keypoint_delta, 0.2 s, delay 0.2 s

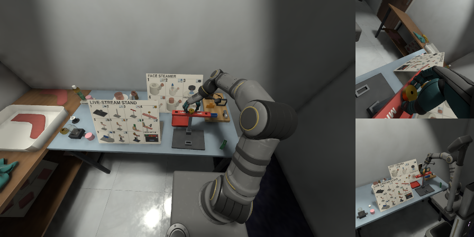R 77 491 447, -1 100 1, -99 -1 -11, 38, tips 13 14 105, 19 64 105, 5 65 106. Base. Head 2 52. Camera 1543, 0 78 62, 100 0 0

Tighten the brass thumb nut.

R502501501477500523524500475t500506500i501494500m500493499 B500500500 E499499
